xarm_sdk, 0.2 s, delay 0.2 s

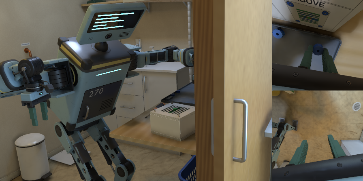R 290 -473 172, 0 0 -100, 39 -92 0, 50. L 426 462 59, -1 1 -100, 18 -98 -1, 24. Base. Camera 1301 -970 542, -67 69 -26, 73 68 -7
right.set_servo_cartesian([289.7, -472.8, 171.9, -180.0, 0.0, 23.0])
right.set_gripper_position(389)
left.set_servo_cartesian([426.2, 462.4, 59.1, -179.6, 0.6, 10.3])
left.set_gripper_position(183)
base.move(0.0, 0.0, 0.0)

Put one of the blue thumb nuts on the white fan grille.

right.set_servo_cartesian([289.8, -472.8, 171.8, -179.9, 0.0, 23.0])
left.set_servo_cartesian([429.4, 360.7, 96.4, -179.4, 0.3, 34.1])
left.set_gripper_position(0)
base.move(0.0, 0.1, 0.0)
